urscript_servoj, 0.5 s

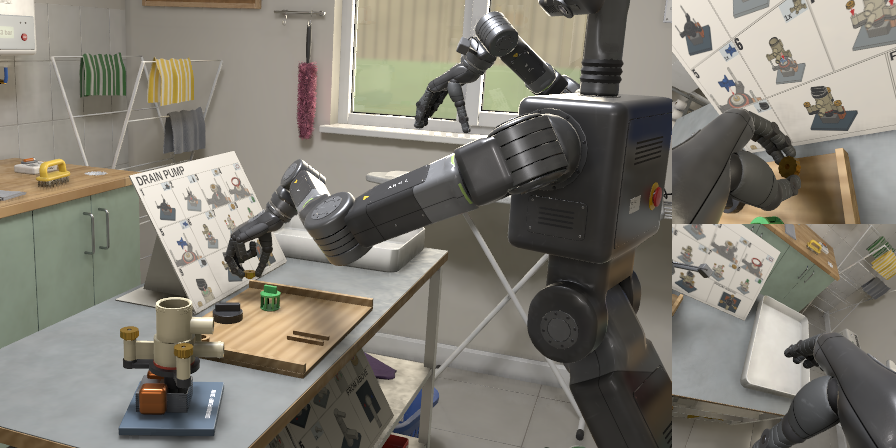R joints 97 51 -59 125 -102 106 -113, 393 -193 369, 0 0 -100, 100 0 0, 96, tips 15 -12 123, 21 106 124, 4 106 125, -13 107 122, -28 104 102. L joints 60 14 -58 65 17 -91 79, 625 157 64, 0 1 -100, -76 -65 0, 18, tips 16 -30 124, 24 -64 125, 7 -64 125, -10 -42 56, -22 -42 51. Torso joints 367. Base. Camera -451 1282 539, 59 -77 -23, -79 -61 4
servoj([1.6873, 0.8911, -1.0245, 2.1789, -1.7788, 1.8469, -1.9731]) # right
rq_move(0) # right
set_thumb([0.015, -0.012, 0.123]) # right
set_index([0.021, 0.106, 0.124]) # right
set_middle([0.004, 0.106, 0.125]) # right
set_ring([-0.013, 0.107, 0.122]) # right
set_little([-0.028, 0.104, 0.102]) # right
servoj([1.0508, 0.2433, -1.0161, 1.1400, 0.2944, -1.5797, 1.3806]) # left
rq_move(206) # left
set_thumb([0.016, -0.030, 0.124]) # left
set_index([0.024, -0.064, 0.125]) # left
set_middle([0.007, -0.064, 0.125]) # left
set_ring([-0.010, -0.042, 0.056]) # left
set_little([-0.022, -0.042, 0.051]) # left
set_torso([0.367])
set_base([0.000, 0.000, 0.0000])

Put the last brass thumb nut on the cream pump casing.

servoj([1.6857, 0.8916, -1.0254, 2.1791, -1.7808, 1.8457, -1.9737]) # right
servoj([0.9114, 0.6489, -0.9135, 1.6363, 0.4413, -1.5864, 1.2195]) # left
rq_move(247) # left
set_thumb([0.017, -0.041, 0.121]) # left
set_index([0.023, -0.059, 0.123]) # left
set_middle([0.006, -0.058, 0.123]) # left
set_ring([-0.010, -0.043, 0.056]) # left
set_little([-0.021, -0.041, 0.052]) # left
set_base([0.000, 0.000, -0.0001])
